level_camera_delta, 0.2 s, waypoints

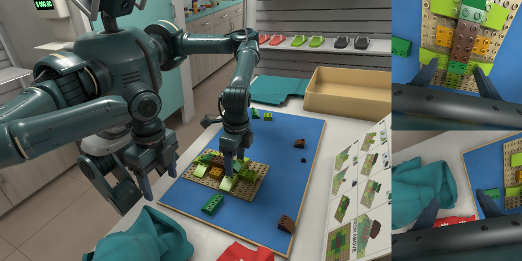R -117 403 424, 1 100 0, 57 -1 82, 73. L 73 484 572, -2 100 0, 52 0 86, 73. Base. Camera 543, -5 53 85, 100 9 0

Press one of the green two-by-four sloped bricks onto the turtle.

R505503502 L501471501500500499500 B501499500
